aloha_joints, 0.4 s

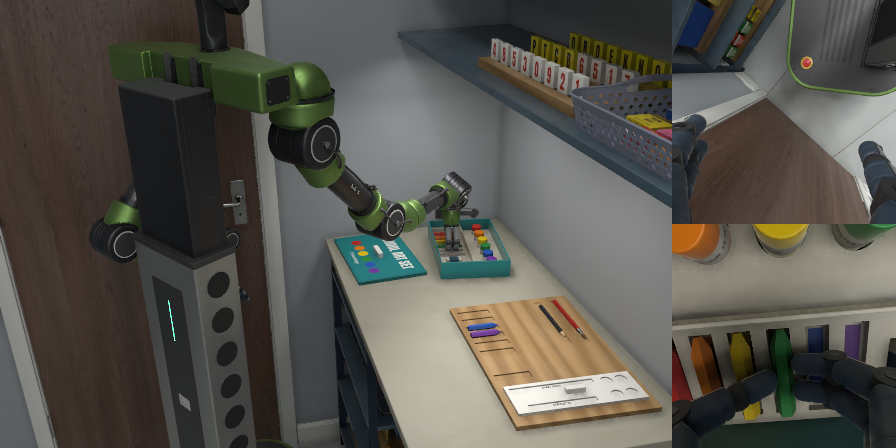R joints -2 37 55 29 -63 131, 730 -150 867, 0 -1 -100, -71 -71 0, 10, tips 0 -14 128, 12 14 131, -12 14 130. L joints 1 -48 125 0 -104 -1, 128 222 768, 21 0 -98, -98 0 -21, 126, tips 0 75 145, 12 -74 147, -12 -74 147. Torso joints 652. Base. Camera -924 -1322 1857, 64 65 -41, 70 -72 -4
[0.014, -0.844, 2.182, -0.007, -1.822, -0.015, 1.00, 0.000, 0.075, 0.145, 0.012, -0.074, 0.147, -0.012, -0.074, 0.147, -0.038, 0.643, 0.964, 0.501, -1.107, 2.281, 0.08, 0.000, -0.014, 0.128, 0.012, 0.014, 0.131, -0.012, 0.014, 0.130, 0.652, 0.000, 0.000, 0.000]

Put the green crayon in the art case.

[0.014, -0.845, 2.182, -0.007, -1.822, -0.015, 1.00, 0.000, 0.075, 0.145, 0.012, -0.074, 0.147, -0.012, -0.074, 0.147, -0.032, 0.624, 1.059, 0.487, -1.177, 2.315, 0.10, 0.000, -0.015, 0.128, 0.012, 0.015, 0.131, -0.012, 0.015, 0.131, 0.652, 0.000, 0.000, 0.000]
